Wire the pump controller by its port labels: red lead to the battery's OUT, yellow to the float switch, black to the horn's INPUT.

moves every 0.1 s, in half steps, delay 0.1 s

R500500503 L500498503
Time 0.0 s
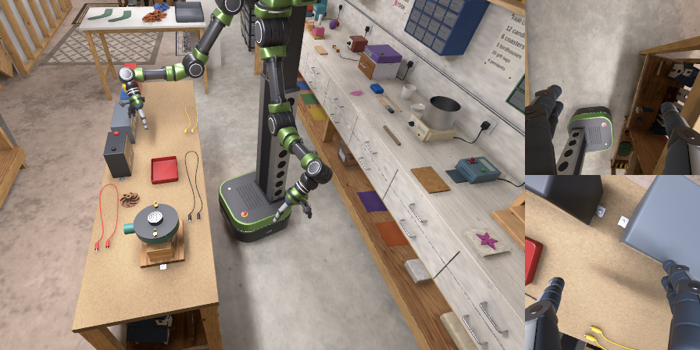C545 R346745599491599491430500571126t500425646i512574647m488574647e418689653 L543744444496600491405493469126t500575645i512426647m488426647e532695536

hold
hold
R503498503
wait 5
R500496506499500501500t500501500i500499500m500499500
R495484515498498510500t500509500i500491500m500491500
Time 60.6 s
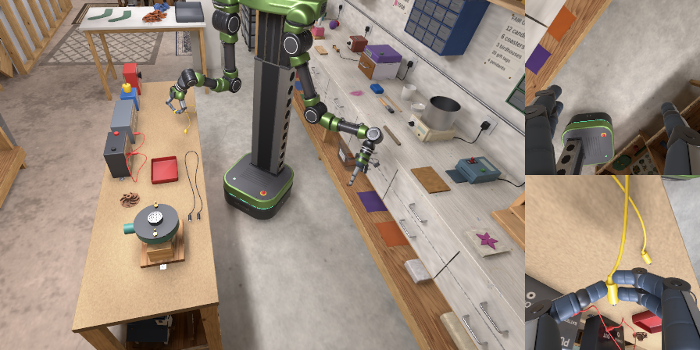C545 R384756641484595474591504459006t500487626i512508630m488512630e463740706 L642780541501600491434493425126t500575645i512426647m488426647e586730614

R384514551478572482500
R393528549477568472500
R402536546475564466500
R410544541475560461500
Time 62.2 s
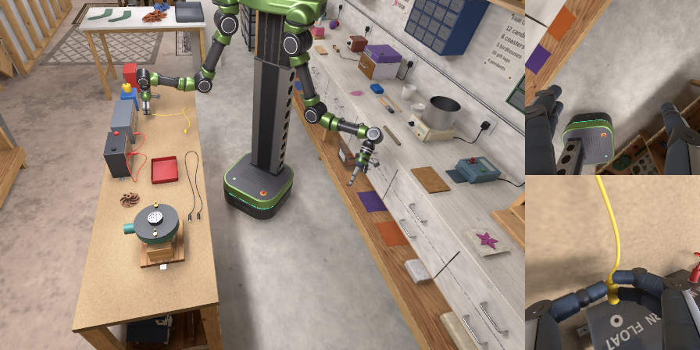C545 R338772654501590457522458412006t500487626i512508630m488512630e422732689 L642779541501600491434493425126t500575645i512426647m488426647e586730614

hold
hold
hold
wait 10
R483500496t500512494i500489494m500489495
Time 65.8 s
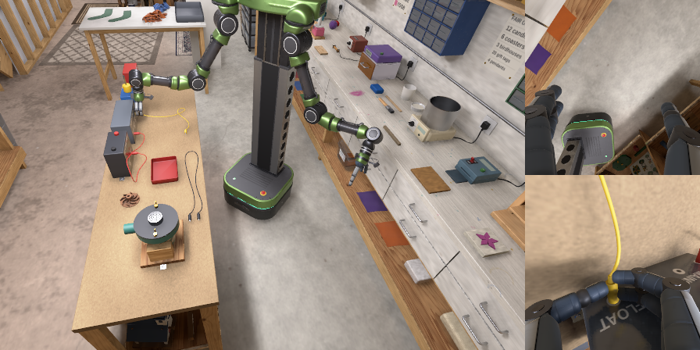C545 R328772651499590457521458412005t500487626i512508630m488511630e413727686 L642779541501600491434493425126t500575645i512426647m488426647e586730614

Rt500510494i500491494m500490494
R501500501t500503498i500499497m500497497
Rt500495502i500509500m500505500
R501500501t500492503i500512500m500508500
Rt500491504i500512501m500508501
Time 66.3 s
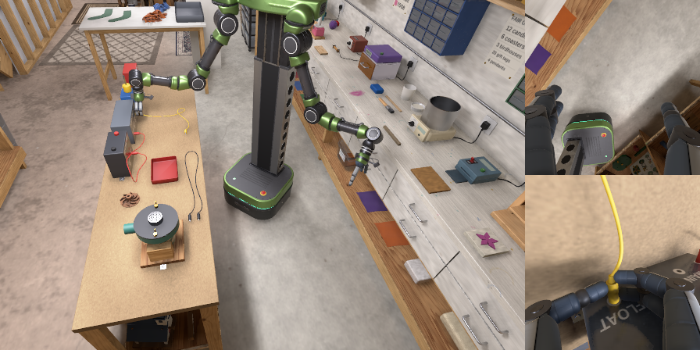C545 R328772651500590457521458412011t500485627i512512630m488514630e413727686 L642779541501600491434493425126t500575645i512426647m488426647e586730614

Rt500494502i500507500
Rt500498500i500502500m500502500
hold
R505494506t500501500
R514484512
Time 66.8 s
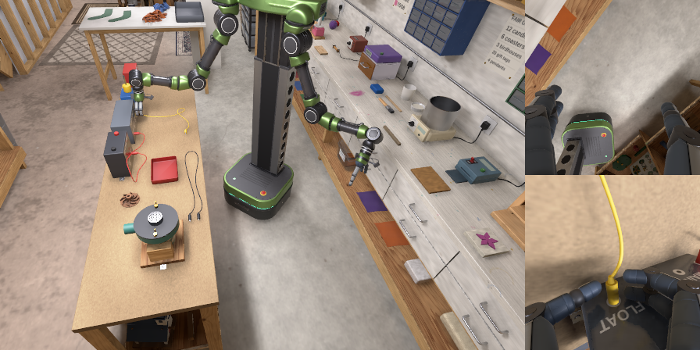C545 R328773651500590457521458412025t500478629i512521630m488520631e413727686 L642779541501600491434493425126t500575645i512426647m488426647e586730614

R526470520500500503500
R540456526498498507500
R556448522501492518500
R572448510506480530500
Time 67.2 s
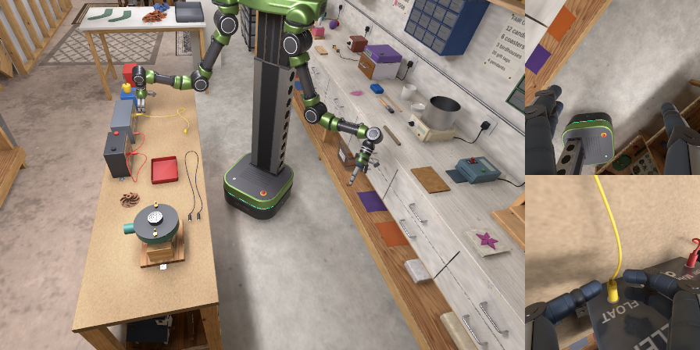C545 R333767654497590457523458412024t500479630i512520630m488520631e417730688 L642779541501600491434493425126t500575645i512426647m488426647e586730614

R582452493515466538500
R583458478524456541500
R582464468528448540500
R585472463529444535500
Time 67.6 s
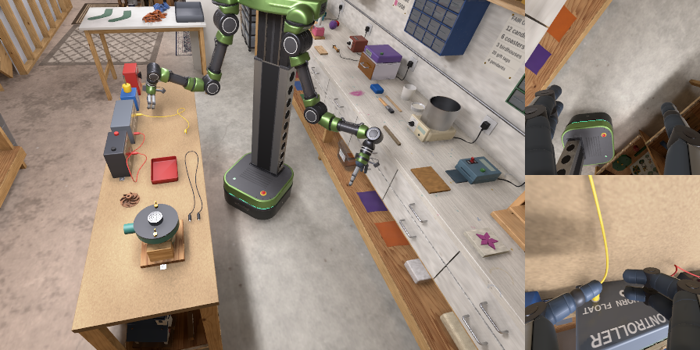C545 R346759653485592464547474416024t500479630i512520630m488520631e433736690 L642779541501600491434493425126t500575645i512426647m488426647e586730614

R590478459528442531500
R597484458527438527500
R603492455523434519500
R608496453521432511500
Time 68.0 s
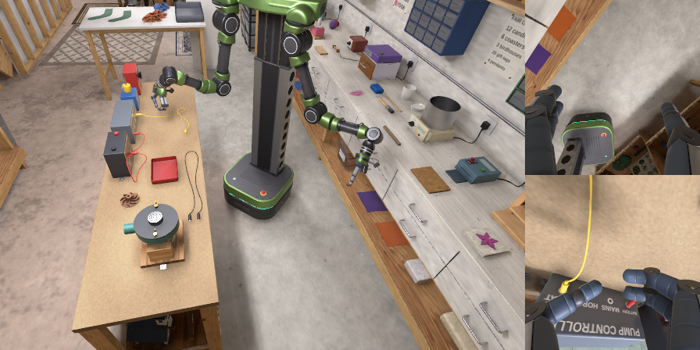C545 R362756645479594473577499436024t500479630i512520630m488520631e448740694 L642780541501600491434493425126t500575645i512426647m488426647e586730614

R610502451520430504500
R607508451519430497500
R603514452519430491500
R597518455520432487500
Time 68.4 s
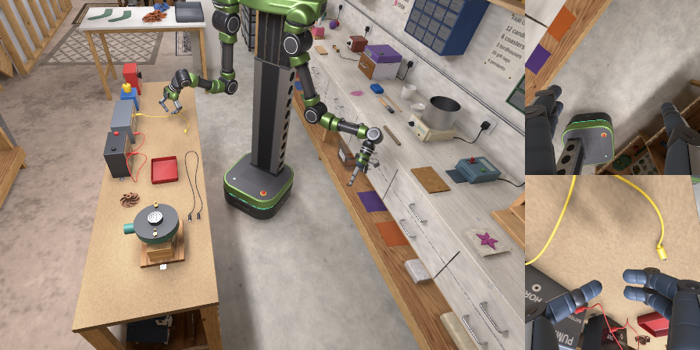C545 R381756637487597478596507473024t500479630i512520630m488520631e458741700 L642780541501600491434493425126t500575645i512426647m488426647e586730614

R591530458521436484500
R584544461524442481500
R567556469521456484500
R539558483513474488500
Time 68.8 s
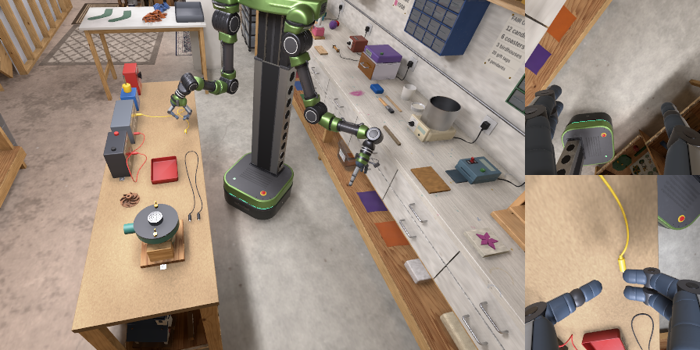C545 R397762629502599490599499510024t500479630i512520630m488520631e459741702 L642780541501600491434493425126t500575645i512426647m488426647e586730614

R516548494
hold
R500510503
hold
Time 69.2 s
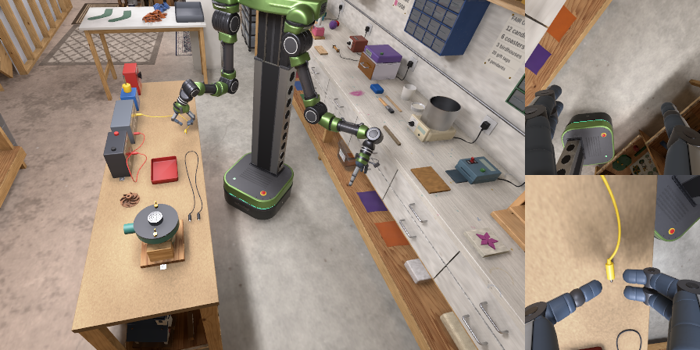C545 R400769628506600494598495518024t500479630i512520630m488520631e459741702 L642779541501600491434493425126t500575645i512426647m488426647e586730614

hold
hold
R497520503
R497542503500502500500
R497558503
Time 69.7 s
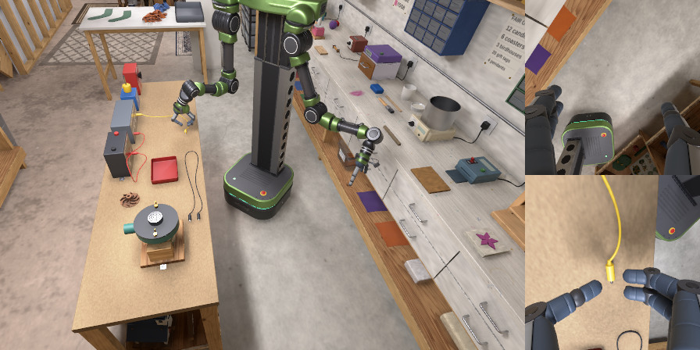C545 R400771628507600494598495518024t500479630i512520630m488520631e460741702 L642780541501600491434493425126t500575645i512426647m488426647e586730614

R497558503
R499550501499500501500
R500540503
R500526503
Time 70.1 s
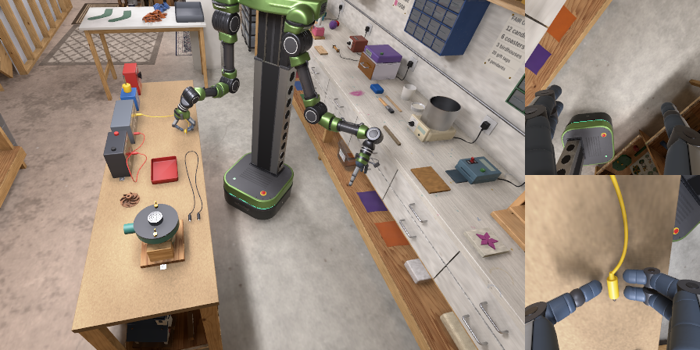C545 R400781628506600494598495517024t500479630i512520630m488520631e461741704 L642780541501600491434493425126t500575645i512426647m488426647e586730614

hold
Rt500503501i500496500m500495500
hold
Ri500496500m500495500
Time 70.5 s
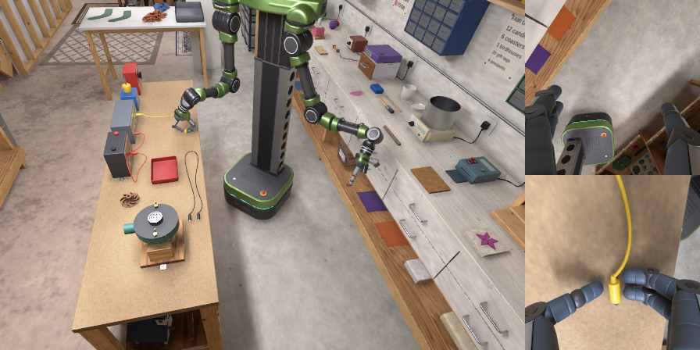C545 R399782628505600493598496517020t500482627i512519630m488518631e461740705 L642780541501600491434493425126t500575645i512426647m488426647e586730614

Rt500502502i500496500m500495500
Rt500502502i500496501m500495500
Rt500502502i500496501m500495500
Rt500500502i500496501m500498500
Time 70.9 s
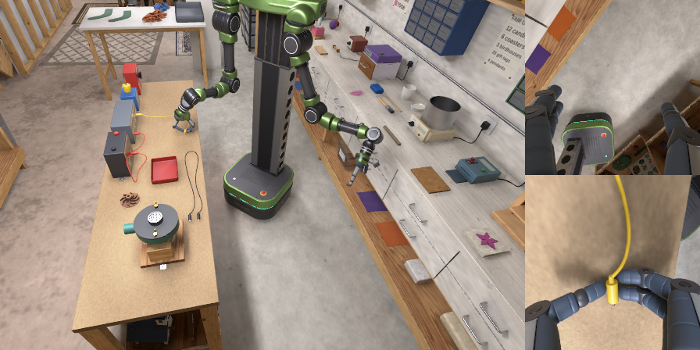C545 R399782627505600493598496517012t500485627i512514630m488513631e461741705 L642780541501600491434493425126t500575645i512426647m488426647e586730614

Rt500497502i500495501m500501500
Ri500495500
Ri500495500
Ri500495500
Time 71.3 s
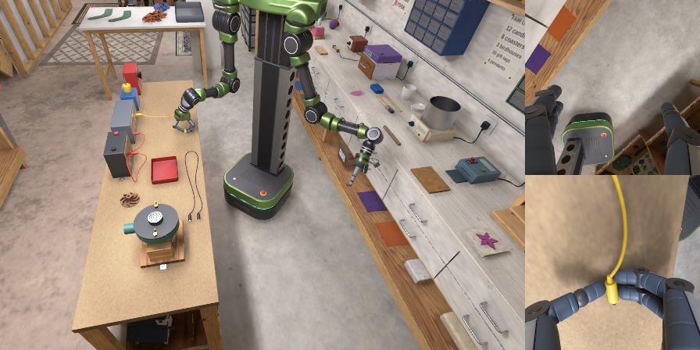C545 R400782628505600494598496517011t500484627i512510630m488513631e461741705 L642780541501600491434493425126t500575645i512426647m488426647e586730614

Ri500495500
Ri500500501m500499499
Rt500503499i500497498m500495497
Rt500508496i500494496m500491495
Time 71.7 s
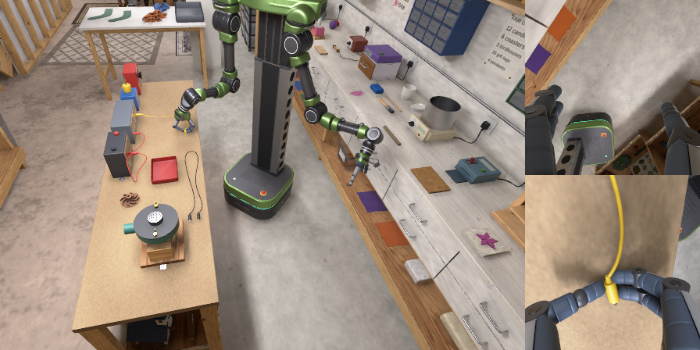C545 R400782628505600494598496517010t500484627i512508630m488513631e461741705 L642780541501600491434493425126t500575645i512426647m488426647e586730614

Rt500511494i500491495m500490495
R501506504
R501500504
R500494503t500509496
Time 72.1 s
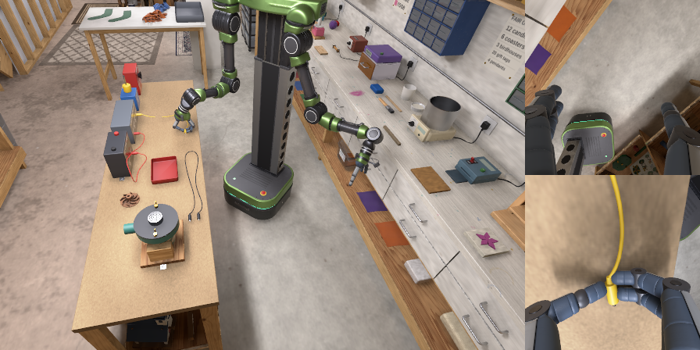C545 R400782628506600494598496517006t500486626i512507629m488511629e461741705 L642780541501600491434493425126t500575645i512426647m488426647e586730614

R500490503
R500484503
R500478503
R500474503
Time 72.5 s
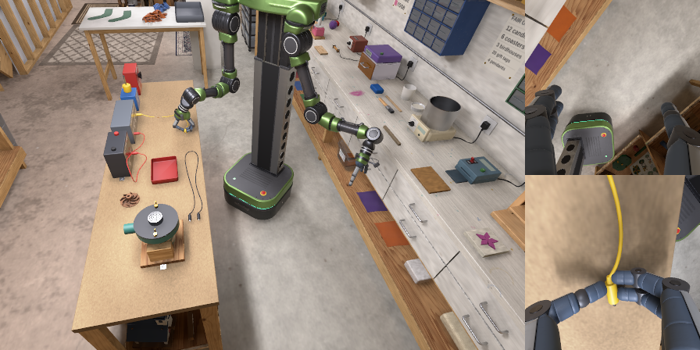C545 R400781628506600494598495517006t500486626i512507630m488511630e461741705 L642779541501600491434493425126t500575645i512426647m488426647e586730614

R499472501
R499476501
R499484501
hold
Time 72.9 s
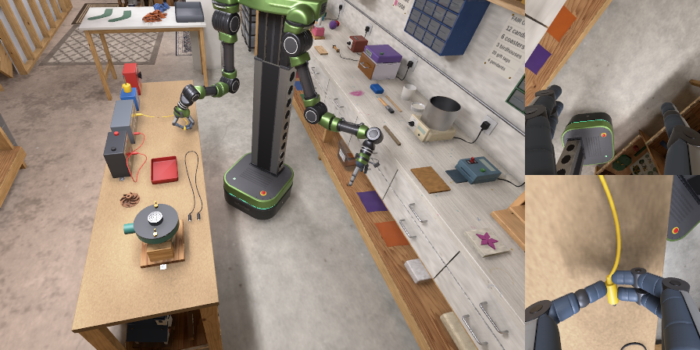C545 R400776628506600494598495517006t500486626i512507630m488511630e461741704 L642779541501600491434493425126t500575645i512426647m488426647e586730614

hold
hold
R500484503
R497466506499502501500
R485442519493508507500
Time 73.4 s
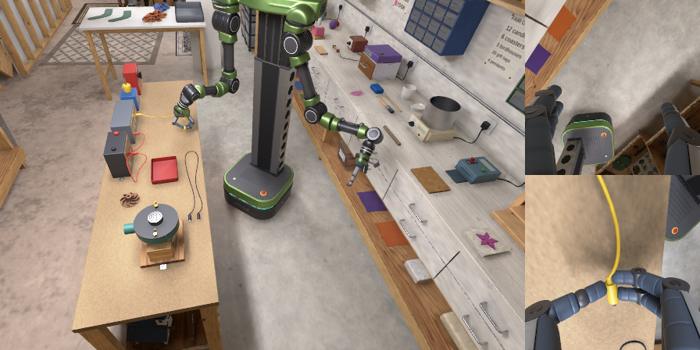C545 R400775628506600494598495517006t500486626i512507630m488511630e460741703 L642779541501600491434493425126t500575645i512426647m488426647e586730614

R468426540487520512500
R450422564481536520500
R434430585478550526500
R423446597479558527500
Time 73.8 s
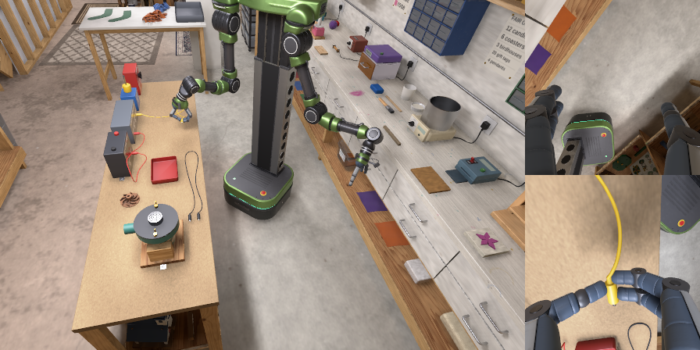C545 R395764633499599487600502507006t500486626i512507630m488511630e462740705 L642780541501600491434493425126t500575645i512426647m488426647e586730614

R416460601483562526500
R413474604488564522500
R409482605491564517500
R407492606491564511500
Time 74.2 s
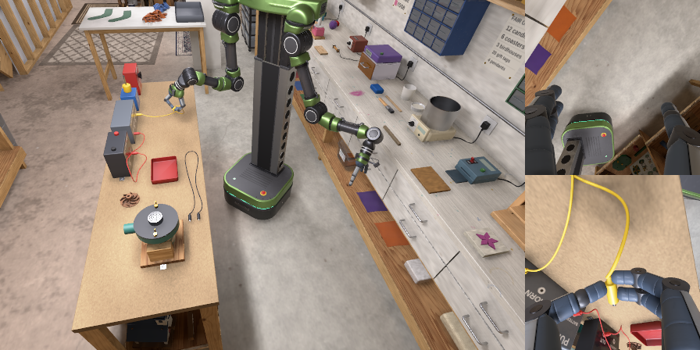C545 R381756649478595480594516471006t500486626i512507630m488511630e467740709 L642779541501600491434493425126t500575645i512426647m488426647e586730614

R407498606491566505500
R407506606493566498500
R407510606493566495500
R407520606493566490500
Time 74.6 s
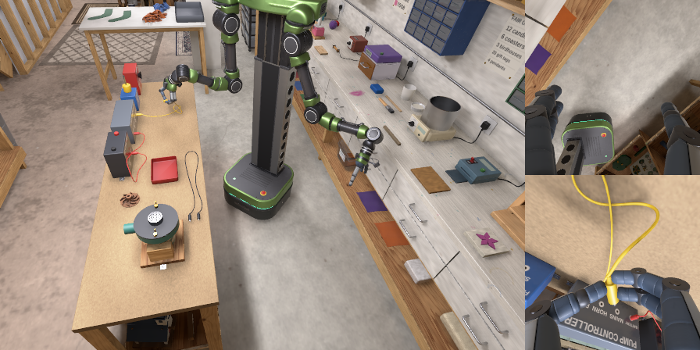C545 R365755667468593485576516437006t500486626i512507630m488511630e464740704 L642779541501600491434493425126t500575645i512426647m488426647e586730614

R407530603492566483500
R409546599494564476500
R411558592496560469500
R409564575499550466500
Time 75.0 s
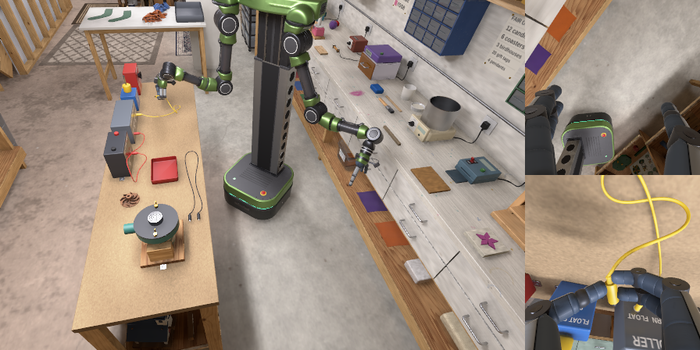C545 R350760684472596493547507412006t500486626i512507630m488511630e449740698 L642780541501600491434493425126t500575645i512426647m488426647e586730614

R407562555502538466500
R416548530503522476500
R432530511503510486500
R459514500
